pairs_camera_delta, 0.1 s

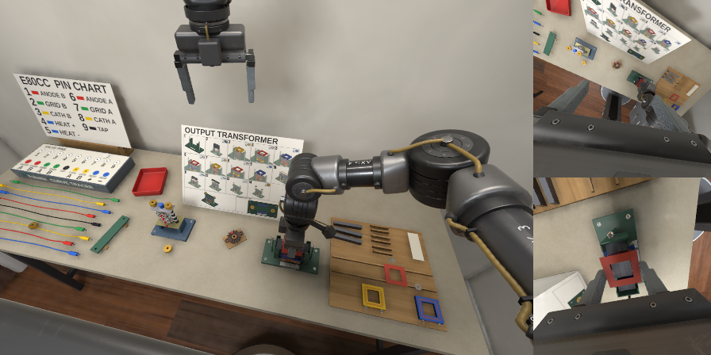R 78 197 695, 0 67 74, -20 73 -66, 58. L -92 -165 473, 0 67 74, 100 -3 2, 110. Base. Camera 741, 0 -67 -74

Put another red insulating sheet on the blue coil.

R: position x=+0 y=+2 z=+2 grip=-6 | L: position x=+0 y=+0 z=+0 | base forward=+0 left=+0 turn_left=+0.0
